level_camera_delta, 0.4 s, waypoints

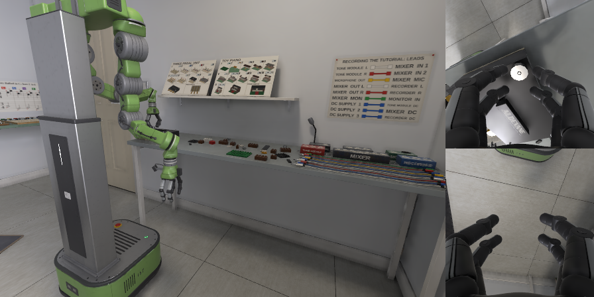R -228 447 878, 0 100 0, 23 0 97, 60, tips 18 -38 147, 18 38 147, -18 38 147, -18 -38 147. L -548 238 1650, 4 100 -5, 78 1 62, 35, tips 18 25 146, 18 -26 147, -18 -25 147, -18 25 147. Base. Camera 1107, 1 24 97, 100 -2 0

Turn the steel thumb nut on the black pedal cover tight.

R500500500500500500500t500500500i500500500m500500500r500500500 L505501513501407500499t500499500i500499500m500500500r500500500 B500500500
